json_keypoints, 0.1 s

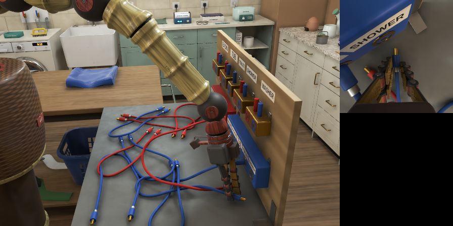R 812 -268 35, 21 -12 -97, -50 -87 0, 16. Base. Camera 593 -995 664, 5 90 -44, 100 -8 -4
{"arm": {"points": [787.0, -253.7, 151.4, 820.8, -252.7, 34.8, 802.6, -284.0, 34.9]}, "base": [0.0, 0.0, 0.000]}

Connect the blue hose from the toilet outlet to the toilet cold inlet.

{"arm": {"points": [784.4, -252.2, 180.1, 813.9, -258.1, 63.5, 803.8, -275.4, 63.5]}, "base": [0.1, 0.1, 0.001]}
